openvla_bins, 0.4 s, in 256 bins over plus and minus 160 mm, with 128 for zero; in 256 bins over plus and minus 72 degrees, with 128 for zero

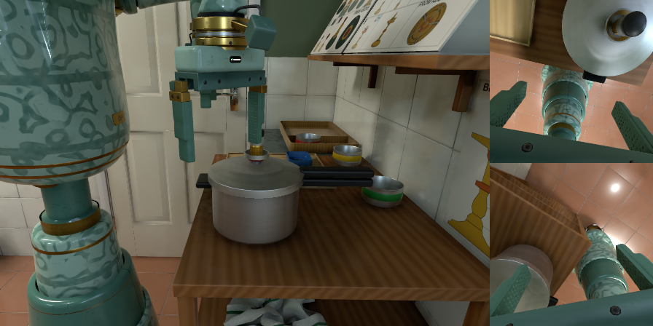R -28 -28 412, 0 95 33, -71 23 -67, 110. L -79 -143 673, -1 94 33, 0 33 -94, 110. Base. Camera 1207, 1 -94 -33

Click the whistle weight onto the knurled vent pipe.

128 128 128 128 128 128 255 120 125 132 128 128 128 255 128 128 128
